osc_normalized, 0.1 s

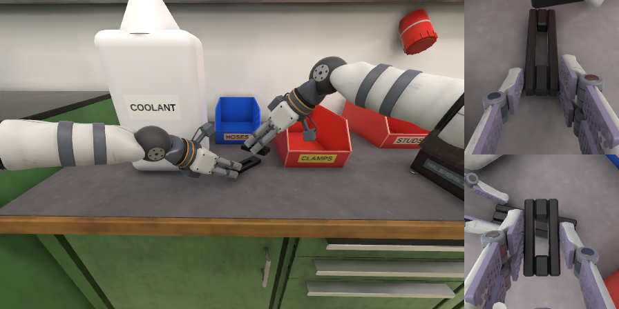R 622 -65 94, 35 51 -79, 81 -59 -1, 35. L 591 17 29, 54 -61 -57, -74 -68 2, 36. Camera 160 1 306, 88 1 -48, 1 -100 0

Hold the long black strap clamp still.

[0.020, 0.033, -0.043, 0.005, -0.007, 0.031, 0.67, 0.000, 0.000, 0.000, 0.000, 0.000, 0.000, 0.54]
